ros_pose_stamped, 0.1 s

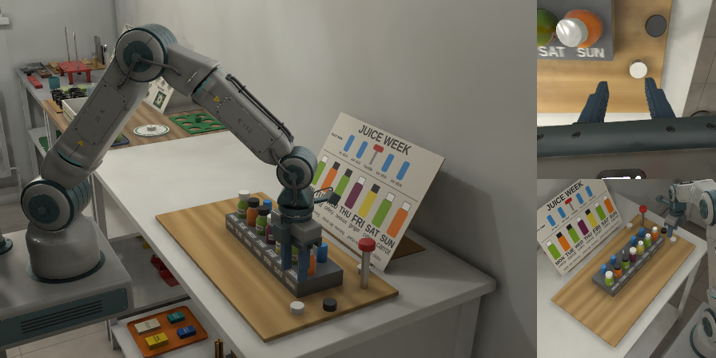R 451 -324 941, 0 0 -100, 9 -100 0, 44. Base. Camera -107 -1207 1576, 45 80 -38, 87 -49 1
pose: {position: {x: 0.4513, y: -0.3236, z: 0.9409}, orientation: {x: 0.999, y: 0.047, z: -0.001, w: 0.000}}
gripper: {position: 0.0439}
base: {forward: 0.0000, left: 0.0000, turn_left: 0.000}

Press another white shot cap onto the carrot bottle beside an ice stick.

pose: {position: {x: 0.4465, y: -0.3417, z: 0.9111}, orientation: {x: 0.999, y: 0.047, z: -0.001, w: 0.002}}
